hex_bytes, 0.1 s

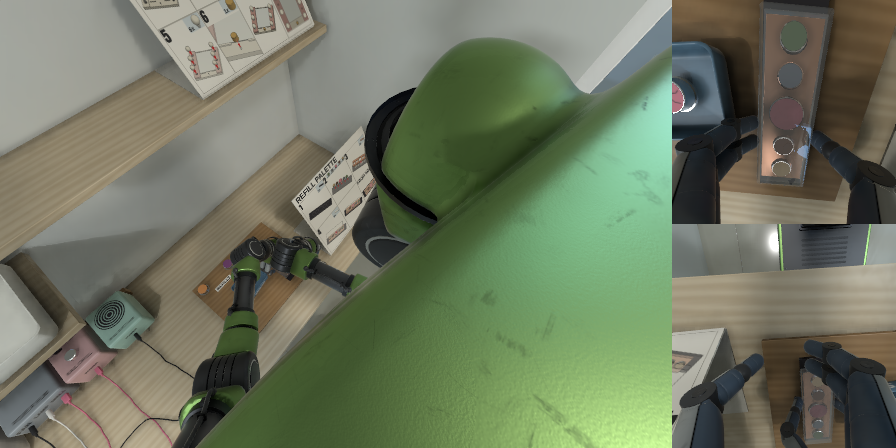R -94 884 310, -1 100 -2, -57 -2 -82, 44, tips 0 -31 145, 12 30 147, -12 30 147. L -222 933 335, -3 100 0, 58 2 81, 54, tips 0 36 145, 12 -35 146, -12 -34 147. Base. Camera 969, 0 88 47, 100 0 0

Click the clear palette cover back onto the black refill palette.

800800800800800800A718008008008008008008008008007FB80A7F680080080087080080E7FF8007E68008007E6800800800800
